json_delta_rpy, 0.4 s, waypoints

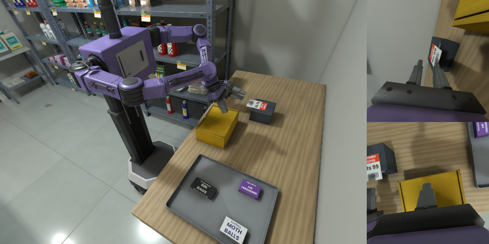R 624 38 157, 44 0 -90, 1 -100 0, 0. L 647 250 115, 99 1 -17, -17 0 -99, 28. Base. Camera 859 -629 739, -44 59 -68, 85 52 -10

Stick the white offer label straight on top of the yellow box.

{"right": {"position": {"x": 0.2, "y": 0.5, "z": 0.3}, "rotation": {"roll": -0.2, "pitch": -0.2, "yaw": 0.0}, "grip": 0.01}, "left": {"position": {"x": 1.7, "y": 1.0, "z": -14.0}, "rotation": {"roll": 0.2, "pitch": -2.9, "yaw": 0.0}}, "base": {"forward": 0.1, "left": 0.0, "turn_left": 0.0}}
